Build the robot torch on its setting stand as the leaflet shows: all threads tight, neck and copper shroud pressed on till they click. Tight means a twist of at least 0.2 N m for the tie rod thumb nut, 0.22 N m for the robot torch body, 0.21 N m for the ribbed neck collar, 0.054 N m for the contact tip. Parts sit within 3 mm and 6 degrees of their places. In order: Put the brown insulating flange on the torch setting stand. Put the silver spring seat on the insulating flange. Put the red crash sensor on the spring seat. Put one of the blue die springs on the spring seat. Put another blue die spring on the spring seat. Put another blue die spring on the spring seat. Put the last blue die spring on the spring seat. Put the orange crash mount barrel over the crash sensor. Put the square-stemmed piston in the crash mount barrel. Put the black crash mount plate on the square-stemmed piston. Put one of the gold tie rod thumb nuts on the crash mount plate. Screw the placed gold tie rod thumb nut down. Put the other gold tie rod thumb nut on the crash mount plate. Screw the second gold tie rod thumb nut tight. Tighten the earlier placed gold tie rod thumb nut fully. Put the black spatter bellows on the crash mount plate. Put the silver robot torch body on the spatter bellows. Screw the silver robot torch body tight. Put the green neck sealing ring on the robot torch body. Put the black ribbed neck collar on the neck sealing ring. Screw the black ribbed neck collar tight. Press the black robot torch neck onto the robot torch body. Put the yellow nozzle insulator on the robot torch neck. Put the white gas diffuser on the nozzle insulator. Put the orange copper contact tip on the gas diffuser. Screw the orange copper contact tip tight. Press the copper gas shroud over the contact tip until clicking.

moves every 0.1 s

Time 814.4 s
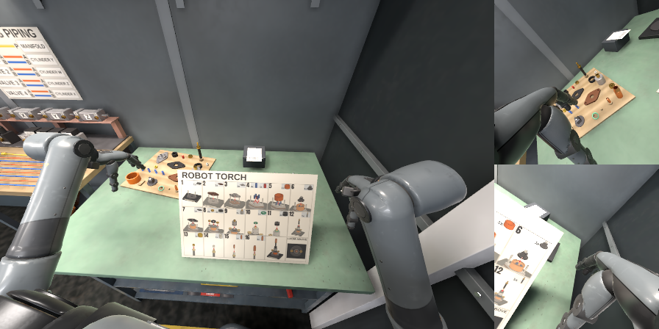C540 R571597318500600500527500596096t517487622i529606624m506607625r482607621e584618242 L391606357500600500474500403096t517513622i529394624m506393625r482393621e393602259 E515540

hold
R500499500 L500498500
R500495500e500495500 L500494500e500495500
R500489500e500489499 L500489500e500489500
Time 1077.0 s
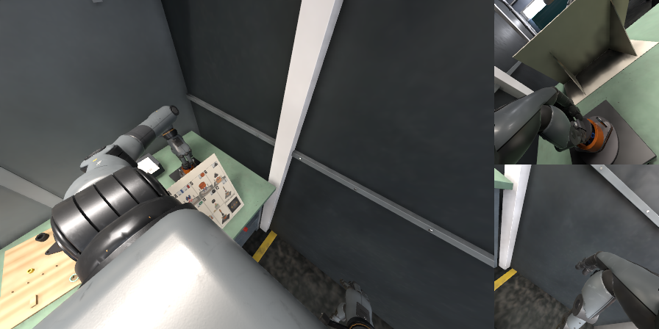C551 R577677244500600500564500577096t517487622i529606623m506607625r482607621e521603151 L423658378500600500423500564015t517469623i525437625m506437624r487458557e413583314 E540552

hold
L500500500
L500503501
L500504502
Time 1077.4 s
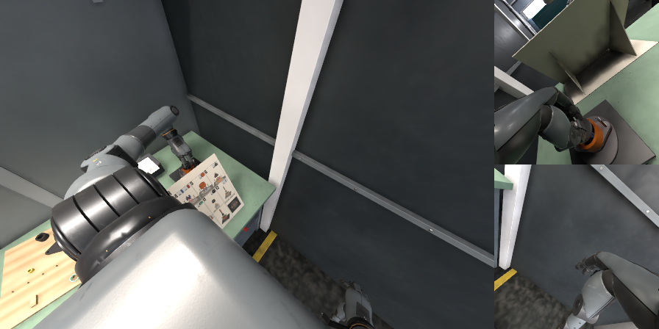C551 R577677244500600500564500577096t517487622i529606623m506607625r482607621e521603151 L423659378500600500423500563015t517469623i525437625m506437624r487458557e413584314 E540552

L501503501
L500502500
L500503500
L500503500
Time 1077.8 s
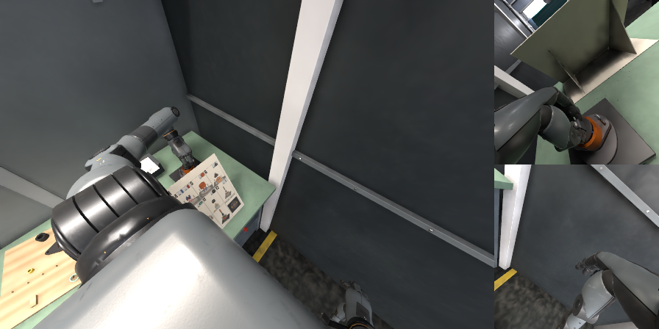C551 R577677244500600500564500577096t517487622i529606623m506607625r482607621e521603151 L423660379500600500423500563015t517469623i525437625m506437624r487458557e415584315 E540552

L500502500
L500502500
L500503500
L500503500
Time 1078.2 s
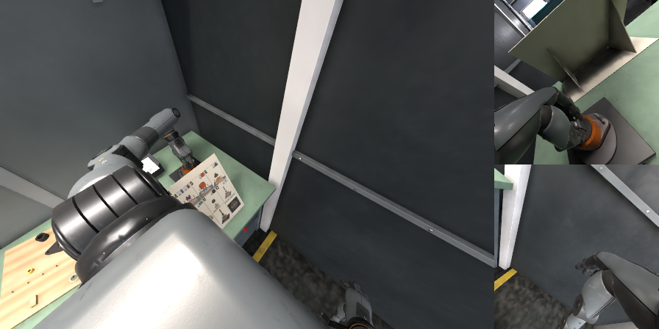C551 R577677244500600500564500577096t517487622i529606623m506607625r482607621e521603151 L423662379500600500423500563015t517469623i525437625m506437624r487458557e415585316 E540552

L500502500
L501502499
hold
hold
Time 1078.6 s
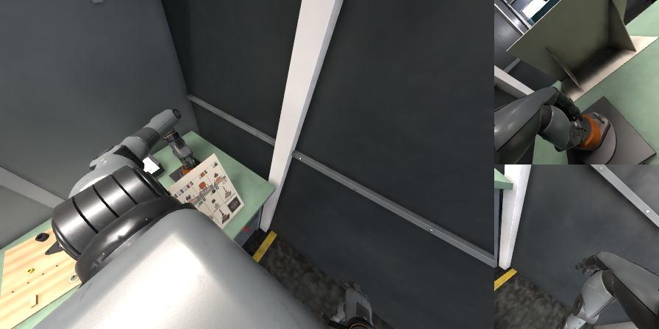C551 R577677244500600500564500577096t517487622i529606623m506607625r482607621e521603151 L424663379500600500423500563015t517469623i525437625m506437624r487458557e416585316 E540552

L500500500
Lt501487496i499508498m500506498r500499500
Lt501495499i500503499m500502499
Lt500501500i500499500m500499500r500501500
Lt500501500m500499500r500501500
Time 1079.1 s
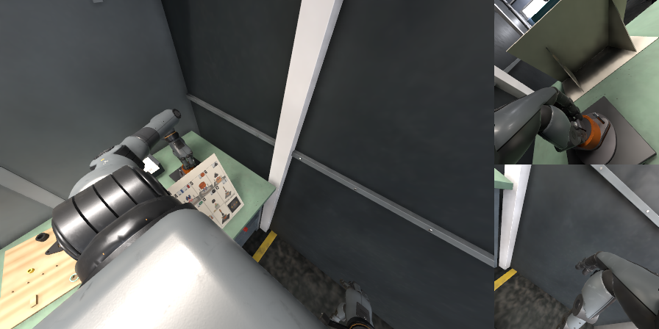C551 R577677244500600500564500577096t517487622i529606623m506607625r482607621e521603151 L424662379500600500423500563018t517471624i525436625m506436625r487458557e416585316 E540552

Lt500501500i500498500m500498500
Lt500502500i500498500m500498500
Lt500505500i500495500m500495500r500500501
Lm500496500r500501505
Lr500501505
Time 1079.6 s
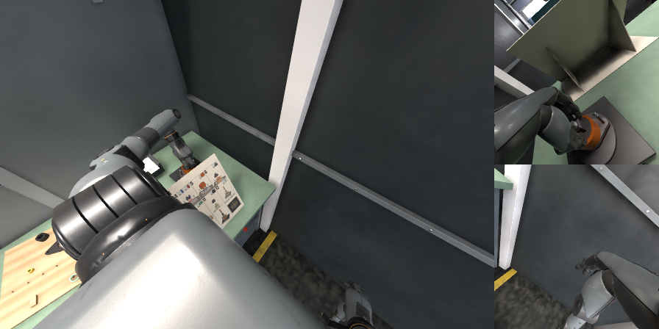C551 R577677244500600500564500577096t517487622i529606623m506607625r482607621e521603151 L423663379500600500423500563028t517475624i526431625m506431625r487459560e416585316 E540552

Lr500501506
Lr500500505
L500497500r500500504
L500492500
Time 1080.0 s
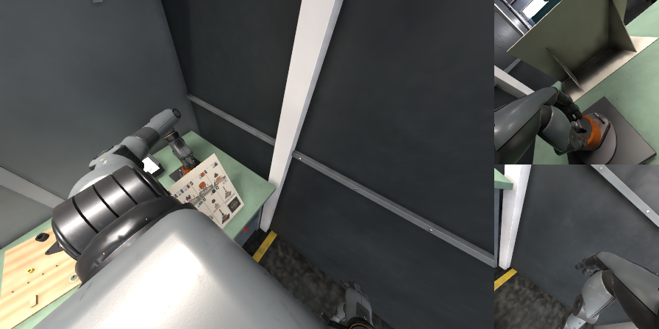C551 R577677244500600500564500577096t517487622i529606623m506607625r482607621e521603151 L424662379500600500423500564029t517476624i526431625m506431625r487460566e416585316 E540552

L500488500
L500485500
L500482500
L500482500
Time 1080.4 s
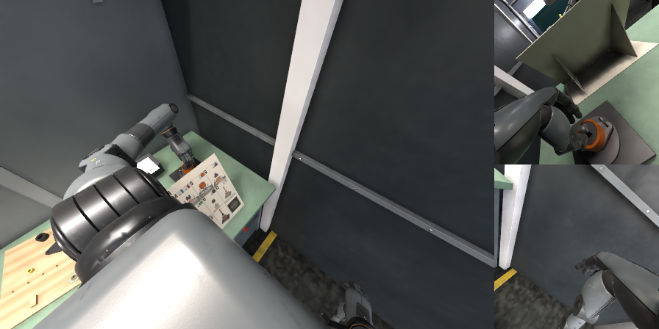C551 R577677244500600500564500577096t517487622i529606623m506607625r482607621e521603151 L424655379500600500423500563029t517476624i526431625m506431625r487459566e412583314 E540552

L500488499
hold
hold
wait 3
Lt500503501i500496501m500503498
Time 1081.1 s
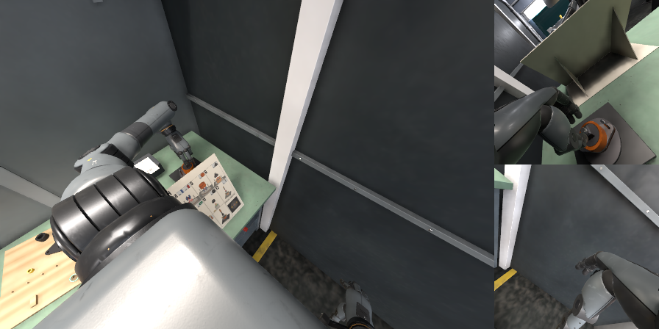C551 R577677244500600500564500577096t517487622i529606623m506607625r482607621e521603151 L423653379500600500423500564029t517476624i526431625m506431625r487459566e411582313 E540552

Lt500514502i502485502m500515488
Lt500526501i503473501m500521473
Lt500531498i503471498m500520459
Lt500523496i502481496
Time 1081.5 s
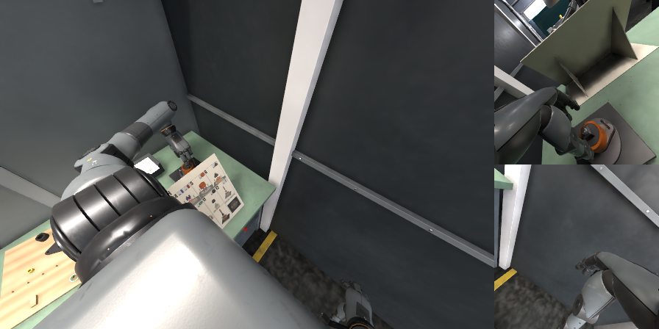C551 R577677244500600500564500577096t517487622i529606623m506607625r482607621e521603151 L423653379500600500423500564055t517500625i528403626m506454595r487459566e411582313 E540552

Lm500503483
Lm500501494
Lm500500495
hold
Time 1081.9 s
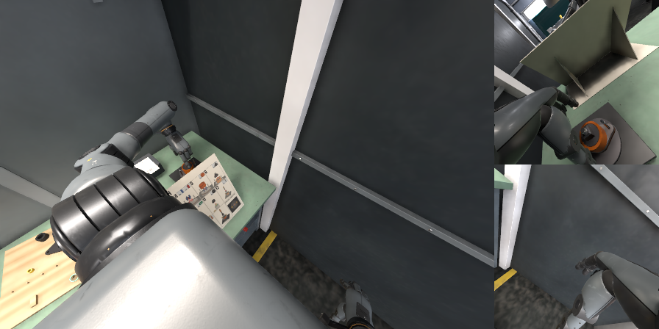C551 R577677244500600500564500577096t517487622i529606623m506607625r482607621e521603151 L423653379500600500423500564068t516512622i529399625m506457577r487459566e411582313 E540552

Lm500499498 B497500500
B490500500
B482500500
B474500500
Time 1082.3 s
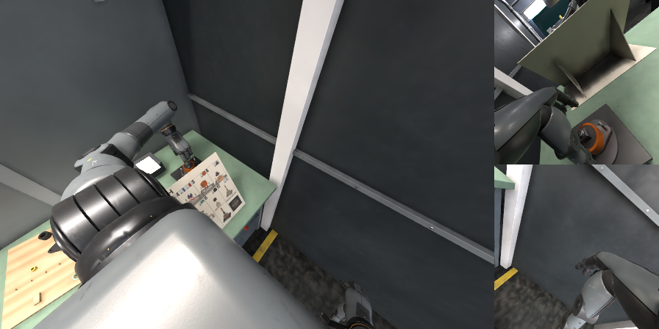C551 R576677243500600500564500577096t517487622i529606623m506607625r482607621e520603150 L423653378500600499423500564069t516513622i529399625m506456575r487459566e410582312 E540552

L498498498 B467500500
B460500501
B454500501
B448500501
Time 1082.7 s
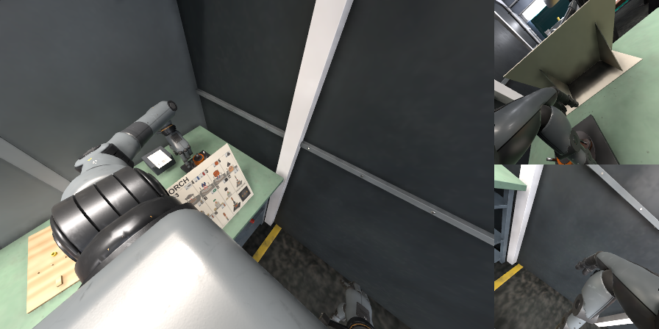C551 R577677244500600500564500577096t517487622i529606623m506607625r482607621e521603150 L423653379500600500423500564069t516513622i529399625m506456575r487459566e411582313 E540552

B444500501
B439500501
B435500501
B432500500
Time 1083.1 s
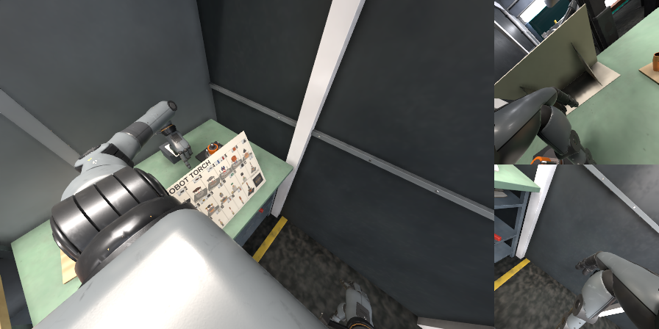C551 R577677244500600500564500577096t517487622i529606623m506607625r482607621e521603151 L423653379500600500423500564069t516513622i529399625m506456575r487459566e411582313 E540552

B431500500
B429500501
B429500501
B430500501
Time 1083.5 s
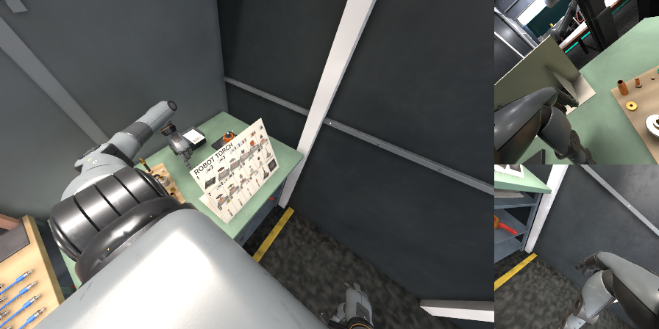C551 R577677244500600500564500577096t517487622i529606623m506607625r482607621e521603151 L423653379500600500423500564069t516513622i529399625m506456575r487459566e411582314 E540552

B432500500
B435500501
B438500501
B442500501
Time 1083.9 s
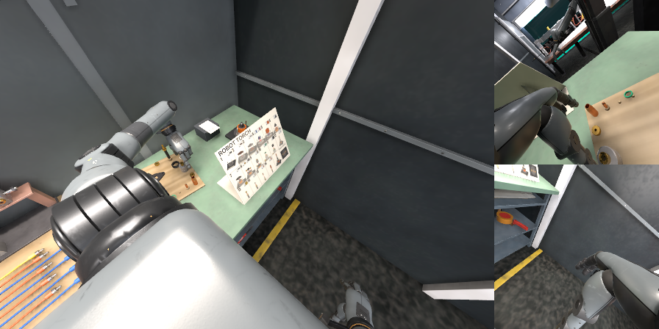C551 R577677244500600500564499577096t517487622i529606623m506607625r482607621e521603151 L424653379500600500423500564069t516513622i529399625m506456575r487459566e411582314 E540552

B446500500
B452500500
B458500500
B465500500
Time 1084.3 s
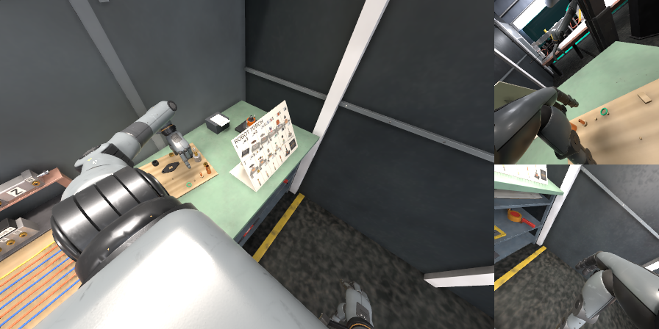C551 R577677244500600500564499577096t517487622i529606623m506607625r482607621e522603152 L424653379500600500423500564069t516513622i529399625m506456575r487459566e412582314 E540552

B472500500
B479500500
B486500500
hold
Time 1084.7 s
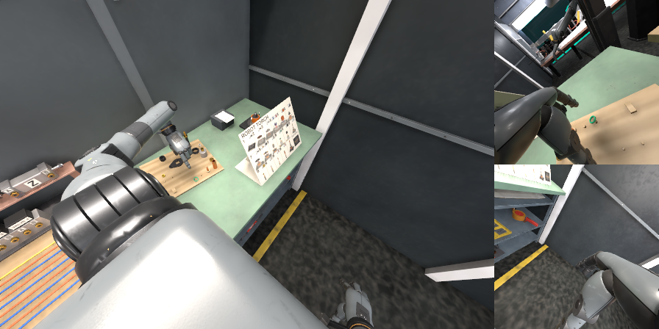C551 R577677244500600500564499577096t517487622i529606623m506607625r482607621e522603151 L424653379500600500423500564069t516513622i529399625m506456575r487459566e412582314 E540552

hold
hold
hold
hold
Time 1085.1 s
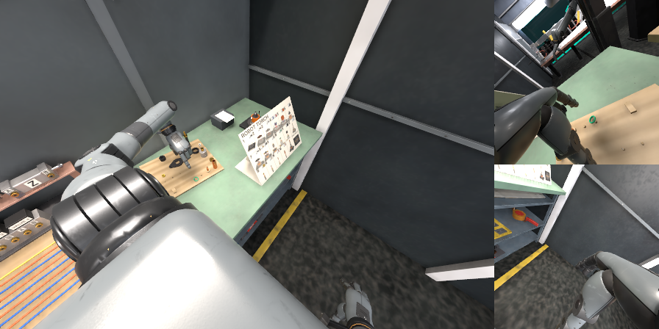C551 R577677244500600500564500577096t517487622i529606623m506607625r482607621e521603150 L423653379500600500423500564069t516513622i529399625m506456575r487459566e411582313 E540552

hold
L497501502500489500500t501496502i500503500
L494502506500478500500t500490502i499508500
L491504507500470500500t500487501i499509499
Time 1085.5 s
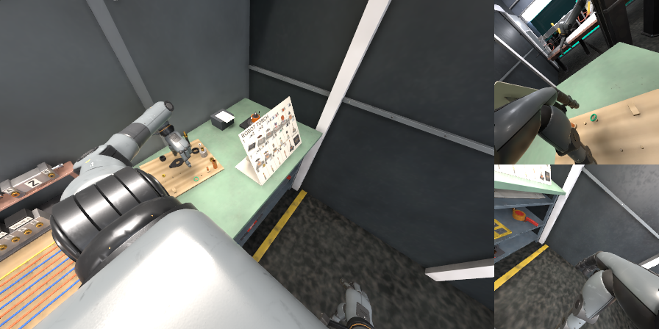C551 R577677244500600500564500577096t517487622i529606623m506607625r482607621e521603151 L422653380500600500413500550063t517509623i528404627m506456575r487459566e410582312 E540552

L489504508500466500500t500488501
L488505508501464500500i499507492
L489505509501463500500i500505494
L489505509501463500500t500499496i500504493
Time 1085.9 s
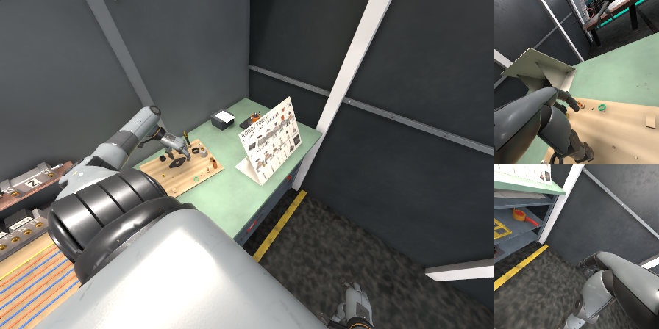C551 R577677244500600500564500577096t517487622i529606623m506607625r482607621e521603151 L418655384500600499400500498044t517496624i527415620m506456575r487459566e406584304 E540552

L489505509501463500500t500496494e487503474
L489506509501463500500t500496493e488502474
L489505509501464500500t500497494
L490506508501466500500t500498501i500504499
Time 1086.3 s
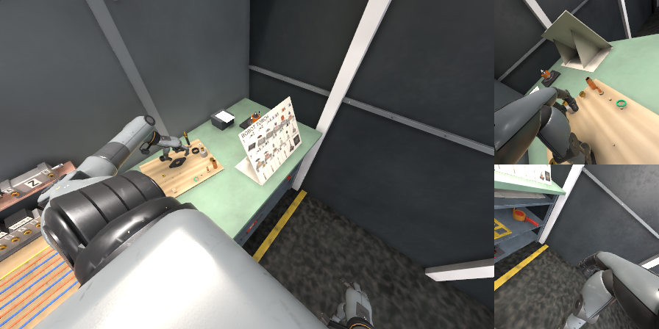C551 R577677244500600500564500577096t517487622i529606623m506607625r482607621e521603151 L413658388500600499416500445039t517492617i527417616m506456575r487459566e401586293 E540552

L492506507501469500500t500501500i500500499
L493505507501472500500t500500498i500499500
L493505506501474500500
L493506505501475500500t500499498
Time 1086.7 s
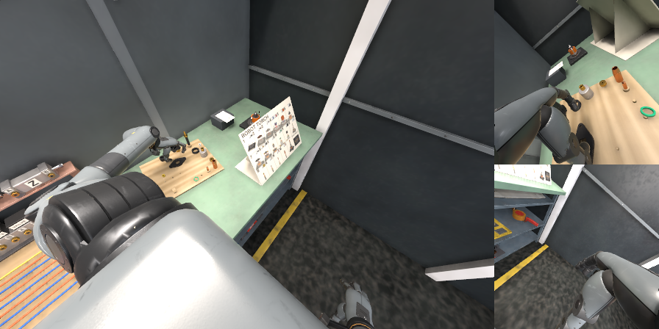C551 R577677244500600500564500577096t517487622i529606623m506607625r482607621e521603151 L409660391501600500448500415038t517491616i527417616m506456575r487459566e399587287 E540552

L494506505501477501500
L494506505500477501500
L494507506500477500500
L494508506500476500500
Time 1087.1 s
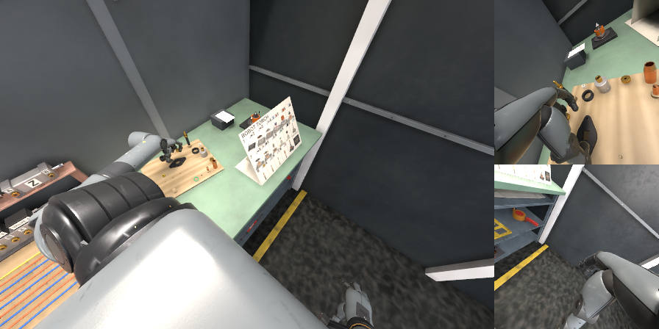C551 R577677244500600500564500577096t517487622i529606623m506607625r482607621e521603151 L406663394501600500481500402038t517491615i527417616m506456575r487459566e401591284 E540552

L493509507500474501500
L492511506500473501500
L493513506501474501500
L495516505500480501500
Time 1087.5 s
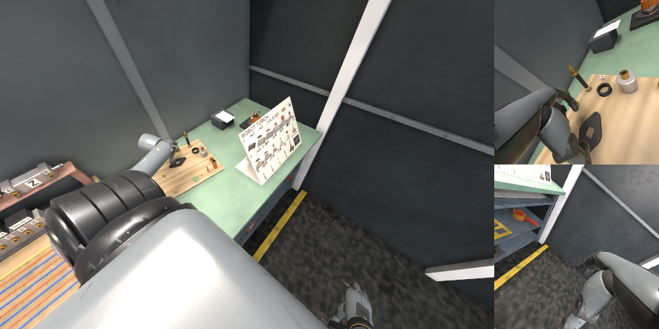C551 R577677244500600500564500577096t517487622i529606623m506607625r482607621e521603151 L402667397501600500520500402038t517491615i527417616m506456575r487459566e409601284 E540552

L497516503500487501500
L499510501500493501500
hold
hold
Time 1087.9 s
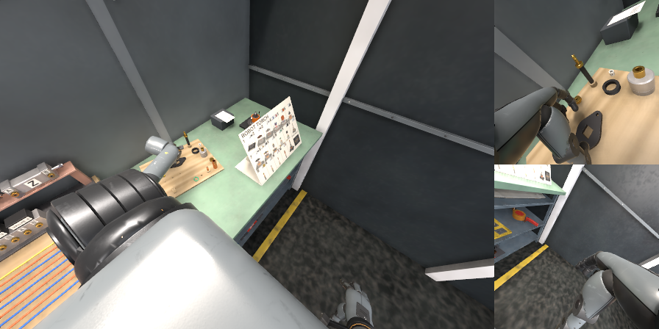C551 R577677244500600500564500577096t517487622i529606623m506607625r482607621e521603151 L402671397500600500533500406038t517491615i527417616m506456575r487459566e414605286 E540552

hold
hold
hold
L499509500500501500500
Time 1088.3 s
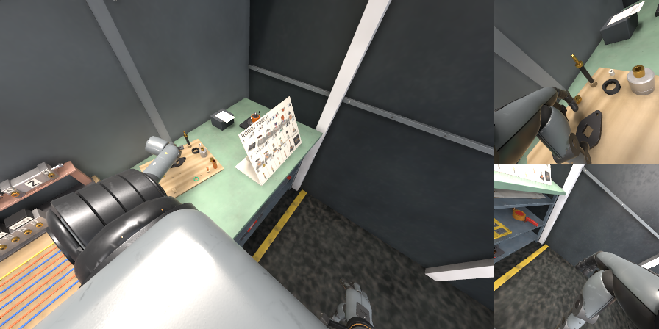C551 R577677244500600500564500577096t517487622i529606623m506607625r482607621e521603151 L402672397500600500532500405038t517491615i527417616m506456575r487459566e414605286 E540552

L498517499
L499518499
L499514500500501500500
L499511499
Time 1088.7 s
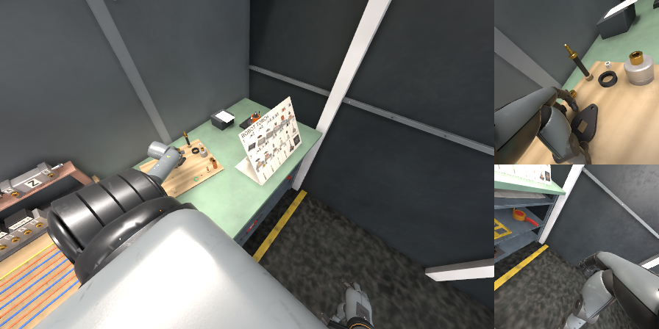C551 R577677244500600500564500577096t517487622i529606623m506607625r482607621e521603151 L401679397500600500531500405038t517491615i527417616m506456575r487459566e416606288 E540552

L500507500
L501504500
hold
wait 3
L500501500
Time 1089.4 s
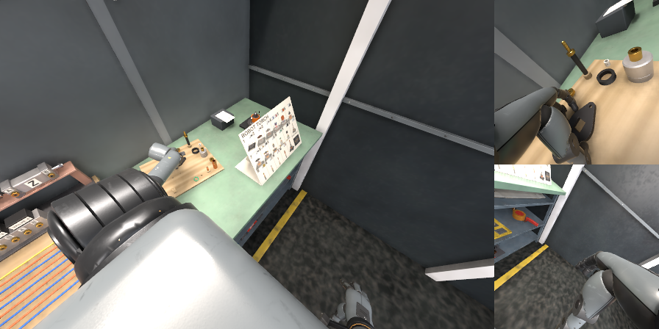C551 R577677244500600500564500577096t517487622i529606623m506607625r482607621e521603151 L401681397500600500531500405038t517491615i527417616m506456575r487459566e417607288 E540552

L500502500
L500503500
hold
L500503499
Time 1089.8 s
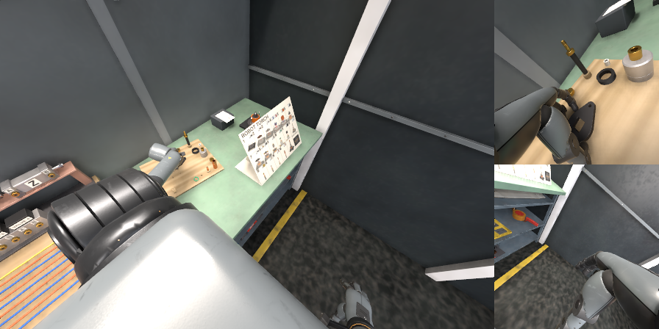C551 R577677244500600500564500577096t517487622i529606623m506607625r482607621e521603151 L401681397500600500531500405038t517491615i527416616m506456575r487459566e417607289 E540552

L500504500
L500505500
L500506500t500501500
L500501501
L499501500
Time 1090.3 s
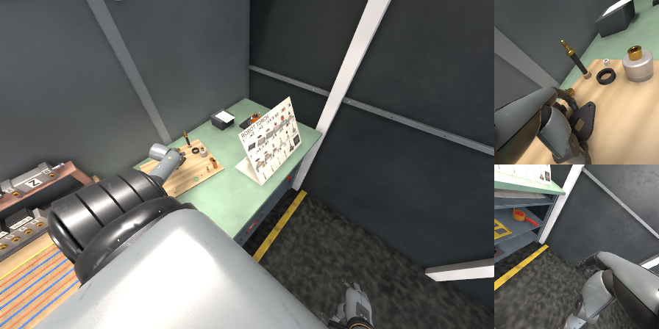C551 R577677244500600500564500577096t517487622i529606623m506607625r482607621e521603151 L401681398500600500531500405038t517491615i527416616m506456575r487459566e417607290 E540552

L499501500i500500501
hold
hold
hold
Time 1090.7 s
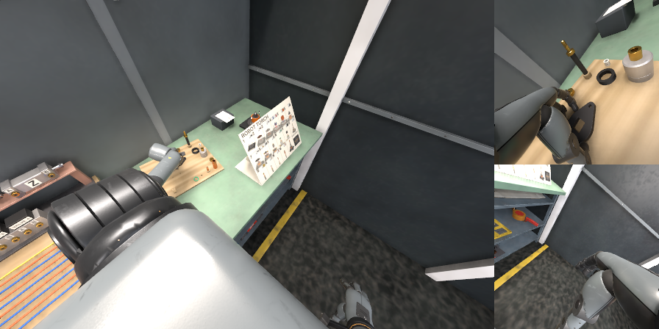C551 R577677244500600500564500577096t517487622i529606623m506607625r482607621e521603151 L401681397500600500531500405039t517492615i527417617m506456575r487459566e417607289 E540552

Lt500499500i500501500
Lt500494493i500505493
hold
L500500499t500496496i500499501
Lt500498503i500503503m500500499
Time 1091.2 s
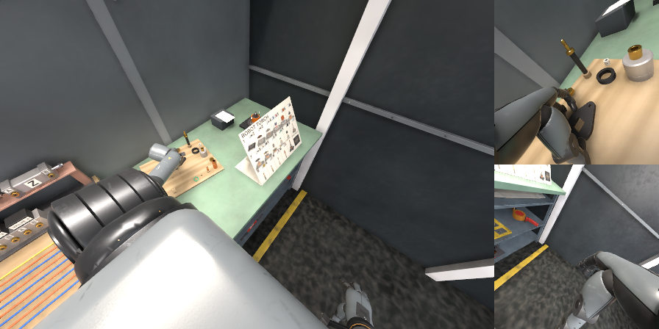C551 R577677244500600500564500577096t517487622i529606623m506607625r482607621e521603151 L401681397500600500531500405033t517487609i527419612m506456575r487459566e417607288 E540552

Lt500498503i500505501m500500498r500500499
Lt500496499i499507496r500500498
Lm500500498
hold
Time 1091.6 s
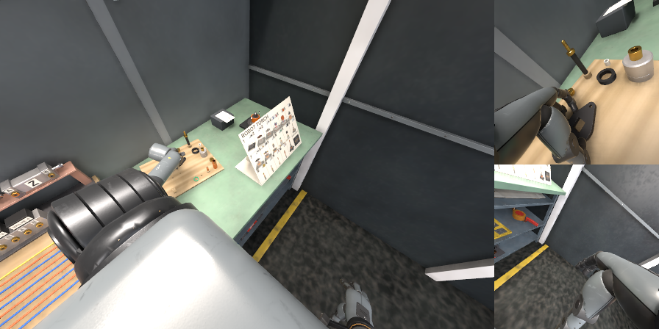C551 R577677244500600500564500577096t517487622i529606623m506607625r482607621e521603151 L401681397500600500531500405031t517486610i527421611m506456573r487459565e417607288 E540552

Li500505499r500500499
L500501500t501494499i500506499m500500499
hold
Lt501493499i499507499m500500499r500500499
hold
Lt501491499i499509498m500500499r500500499
hold
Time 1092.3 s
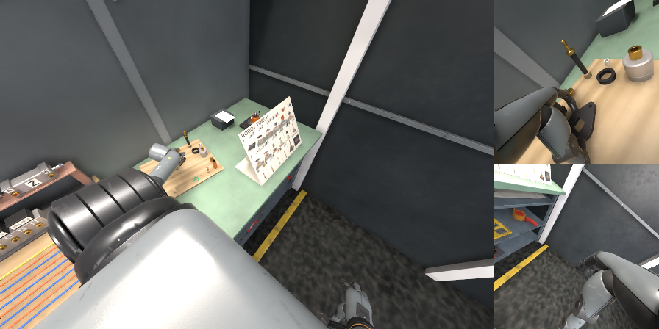C551 R577677244500600500564500577096t517487622i529606623m506607625r482607621e521603151 L401681397500600500531500405032t517486610i527421611m506456571r487459563e417607289 E540552

Lt501490498i499510497m500500499r500499499
hold
Lt502488498i499511497m500500499r500500499
hold
Lt502487498i499512497m500500499r500500499
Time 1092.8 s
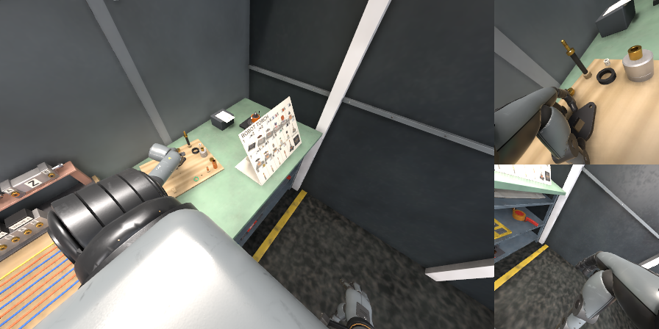C551 R577677244500600500564500577096t517487622i529606623m506607625r482607621e521603151 L401681397500600500531500405031t516486610i527421611m506456569r487459561e417607289 E540552

hold
Lt503486497i499514496m500500499
hold
L500500500t503484497i499515496m500500499r500500499
L500498500
L500495500t504483496i499516495m500500499
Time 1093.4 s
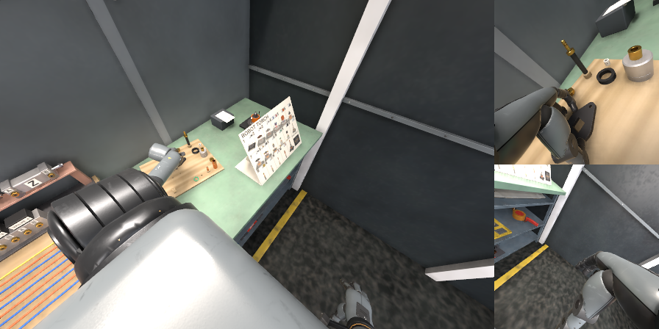C551 R577677244500600500564500577096t517487622i529606623m506607625r482607621e521603151 L401681397500600500531500405031t515486610i527421611m506456568r487459560e417607288 E540552

L500491500t504483496i499517494m500500499r500500499
L501488499500505500500
L503487496500514500500t504481496i498519494m500500499r500499499
L504487493500522500500
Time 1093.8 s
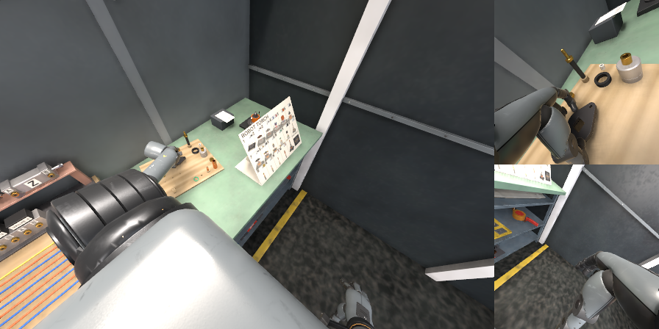C551 R577677244500600500564500577096t517487622i529606623m506607625r482607621e521603151 L402677396500600500518500402031t515486610i527421611m506456567r487458559e413604286 E540552

L505487491500526500500t505480495i499520493m500500499
L505488491500527500500
L505490492500526499500t505479494i498521492m500500499r500500499
L505490492500525499500
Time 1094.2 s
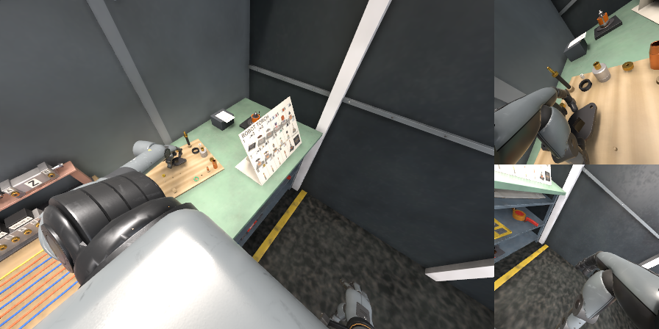C551 R577677244500600500564500577096t517487622i529606623m506607625r482607621e521603151 L404672392500600500478500402031t516486610i527421612m506456566r487458558e402592286 E540552

L504491492500524500500t505477493i498522491
L504491492499524500500
L505490492499525499500t505476493i498523490m500499499
L505490492500526499500
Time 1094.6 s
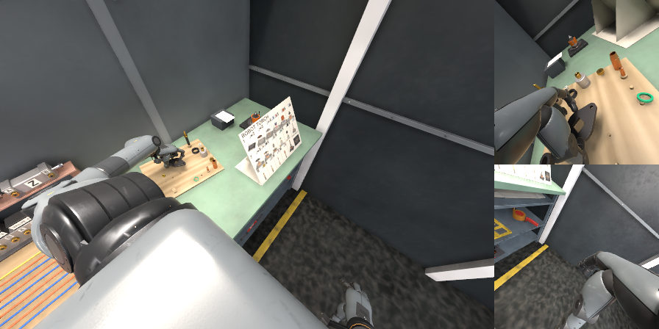C551 R577677244500600500564500577096t517487622i529606623m506607625r482607621e521603151 L406669388500600500444500417031t515485610i527421612m506455565r487458558e399585288 E540552

L506490492500527499500t506475493i498525490r500499499
L507489491499531500500
L507488489499536500500t506474492i498525489m500500499
L508487488500539499500
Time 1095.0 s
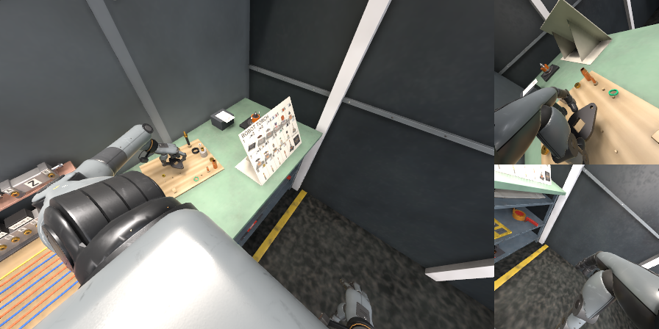C551 R577677244500600500564500577096t517487622i529606623m506607625r482607621e521603151 L409665383499600500411499454031t515485611i527421612m506455564r486457557e400585293 E540552

L508487488500540499500
L508487487499540500500
L508487487499540500500
L508487487499540500500
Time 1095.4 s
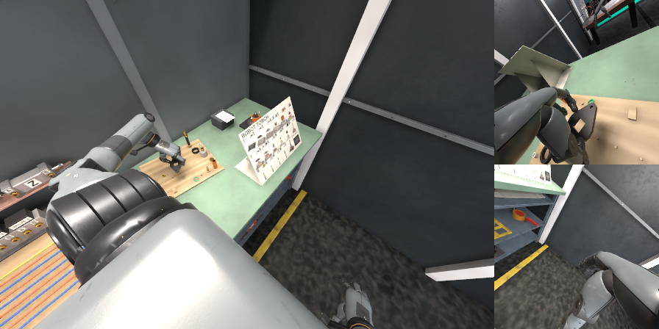C551 R577677244500600500564500577096t517487622i529606623m506607625r482607621e521603151 L412660378500600501401500512031t515485611i527421612m506455564r486457557e404583302 E540552

L508487487499540500500
L508487487499539500500
L508488487499539500500e504490513
L508488487499538500500
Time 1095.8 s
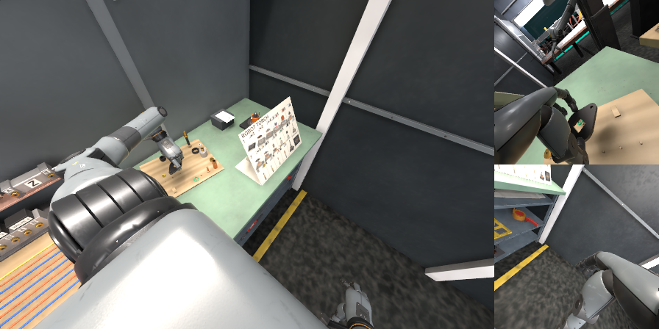C551 R577677244500600500564500577096t517487622i529606623m506607625r482607621e521603151 L415655372500600501424500565031t515485611i527421612m506455564r486457557e406580308 E540552

L507489489499536500500
L506491491499530500500t507474491r500500499e499491505
L505493493499521500500e497486505
L502495495500512500500e497489504
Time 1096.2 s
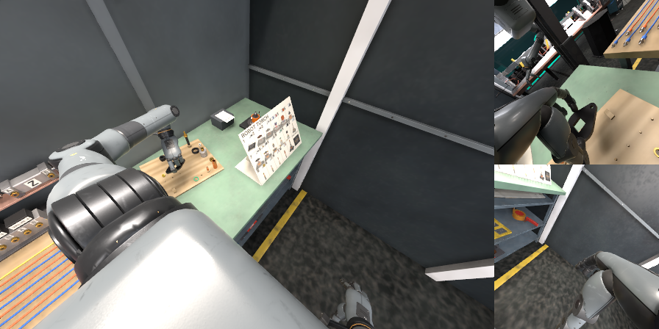C551 R577677244500600500564500577096t517487622i529606623m506607625r482607621e521603151 L417651369500600500455500590031t516485611i527421612m506455564r486457556e405575310 E540552

L500497498500505500500e499494501
hold
hold
hold
B502500500
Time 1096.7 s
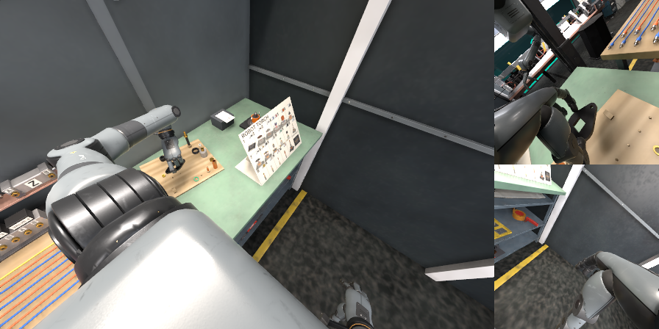C551 R577677244500600500564500577096t517487622i529606623m506607625r482607621e521603151 L417652368500600500458500591031t516485611i527421612m506455564r486457556e405574311 E540552

B507500500
B514500500
L502500501 B521500500
B529500500
